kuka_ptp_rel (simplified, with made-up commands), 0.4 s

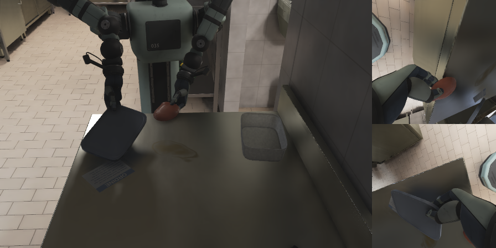R joints 140 34 41 113 49 10 150, 587 -226 957, 97 10 -23, -20 -20 -96, 0, tips 13 34 104, 17 45 105, 4 44 105, -10 41 101. L joints 135 4 33 126 3 34 150, 497 -32 893, 76 -65 -1, 0 -1 100, 5, tips 14 -29 104, 17 -47 106, 3 -47 105, -10 -41 102. Torso joints 619. Camera 1465 -193 1471, -81 18 -55, 21 98 0

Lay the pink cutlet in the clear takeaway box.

R: PTP_REL {A1 -0.05, A2 -0.04, A3 0.00, A4 -0.10, A5 -0.02, A6 -0.05, A7 -0.04}
R: SET_middle({middle_x 0.5, middle_y 1.1, middle_z 1.0})
L: PTP_REL {A1 6.17, A2 1.63, A3 2.04, A4 0.78, A5 2.49, A6 -5.48, A7 3.28}
L: GRIP(0.0)
